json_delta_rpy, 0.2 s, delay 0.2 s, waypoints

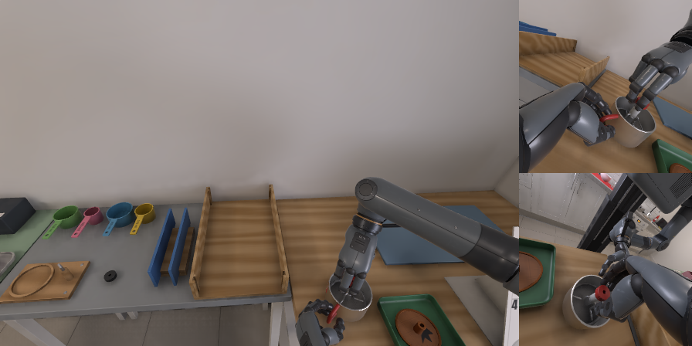R 482 -184 93, 0 1 -100, -88 47 0, 33, tips 17 22 124, 26 71 125, 6 71 125, -13 40 67. L 415 -136 44, 57 -65 -50, -75 -66 1, 18, tips 17 -30 123, 25 -64 125, 6 -64 124, -13 -40 67. Base. Camera 138 10 651, 81 8 -59, 10 -99 0

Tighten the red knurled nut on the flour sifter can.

{"right": {"position": {"x": 0.1, "y": -1.3, "z": -0.4}, "rotation": {"roll": -0.3, "pitch": -0.1, "yaw": 2.0}, "thumb": {"thumb_x": -0.1, "thumb_y": -0.8, "thumb_z": 0.0}, "index": {"index_x": 0.2, "index_y": 0.6, "index_z": -0.1}, "middle": {"middle_x": 0.0, "middle_y": -0.1, "middle_z": 0.0}, "ring": {"ring_x": -0.3, "ring_y": 0.4, "ring_z": -1.4}}, "left": {"position": {"x": -0.4, "y": -0.1, "z": 0.7}, "thumb": {"thumb_x": -0.2, "thumb_y": 0.6, "thumb_z": 0.5}, "index": {"index_x": 0.4, "index_y": -0.4, "index_z": 0.5}, "middle": {"middle_x": 0.0, "middle_y": 0.0, "middle_z": 0.5}, "ring": {"ring_x": 0.0, "ring_y": 0.8, "ring_z": -0.4}}}
